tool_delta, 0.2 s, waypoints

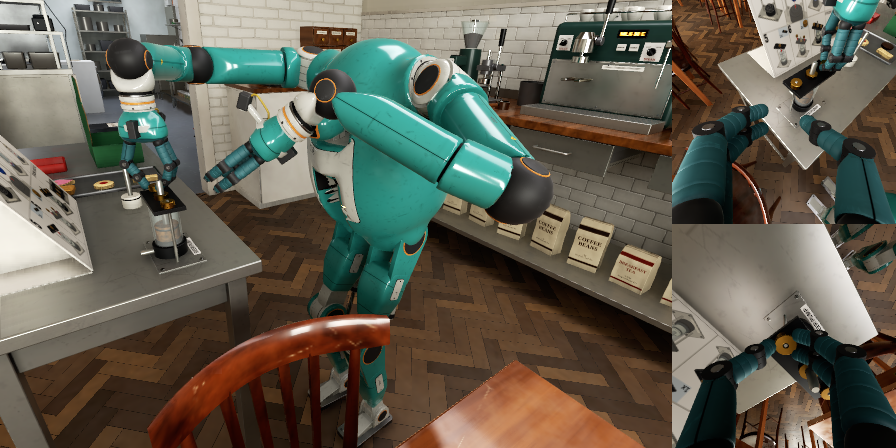R -371 274 752, 0 100 0, 100 0 0, 16, tips 0 -17 145, 12 17 146, -12 16 146. L -189 213 629, -79 60 11, 12 -1 99, 34, tips 0 26 146, 12 -25 147, -12 -25 147. Base. Camera 1268, 1 43 90, 100 -3 0

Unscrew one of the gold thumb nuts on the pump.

R499501500500500440485t500508497i500494498m500496499 L500500500500500500499t500500500i500500500m500500500 B500500500
